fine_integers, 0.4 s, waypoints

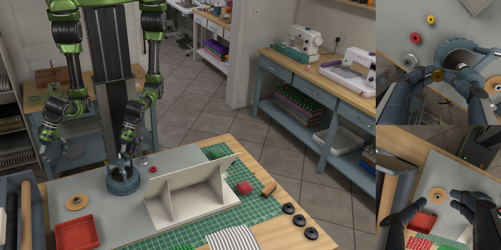R 451 -410 1085, -1 0 -100, -47 88 1, 45, tips 0 -32 145, 12 30 146, -12 30 146. L 480 -81 1003, -1 0 -100, 56 -83 -1, 16, tips 0 18 145, 12 -15 146, -12 -15 146. Base. Camera 1696 -335 1971, -76 35 -55, 42 91 0
45072,-41039,108513,7531,-30417,-96,4491,0,-3161,14530,1151,3039,14627,-1151,3040,14627,47969,-8120,100345,-30002,-9135,174,1557,0,1755,14451,1152,-1483,14619,-1152,-1540,14613,0,0,0

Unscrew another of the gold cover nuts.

45080,-41033,108519,7533,-30420,-94,4517,0,-3182,14534,1152,3048,14604,-1152,3048,14604,47967,-8163,100420,-30878,-5800,15,2248,0,2140,14477,1152,-1893,14640,-1151,-1961,14635,4,-13,0
